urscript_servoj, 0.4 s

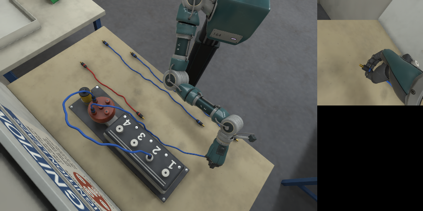R joints 43 0 -53 79 4 -86 55, 593 111 67, -3 1 -100, 100 -6 -3, 11, tips 15 35 124, 24 61 125, 6 61 125, -10 42 56, -22 41 51. Torso joints 734. Base. Camera 808 -207 930, -43 1 -90, -22 97 12
servoj([0.7509, -0.0085, -0.9217, 1.3835, 0.0777, -1.4959, 0.9651])
rq_move(226)
set_thumb([0.015, 0.035, 0.124])
set_index([0.024, 0.061, 0.125])
set_middle([0.006, 0.061, 0.125])
set_ring([-0.010, 0.042, 0.056])
set_little([-0.022, 0.041, 0.051])
set_torso([0.734])
set_base([0.000, 0.000, 0.0000])

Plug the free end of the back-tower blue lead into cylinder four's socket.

servoj([0.9418, 0.0494, -0.9646, 1.4636, 0.2978, -1.6905, 0.5639])
rq_move(255)
set_thumb([0.018, 0.061, 0.113])
set_index([0.021, 0.047, 0.120])
set_middle([0.005, 0.049, 0.119])
set_little([-0.021, 0.041, 0.051])
